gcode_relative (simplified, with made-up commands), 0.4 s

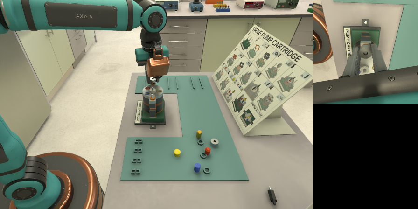R 587 211 124, 1 0 -100, 97 26 1, 24. Camera 609 -406 496, -1 78 -63, 100 0 -1

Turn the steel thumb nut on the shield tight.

G91 G1 X0.1 Y0.0 Z-0.1 A0.0 B0.0 C-46.9 S15.7
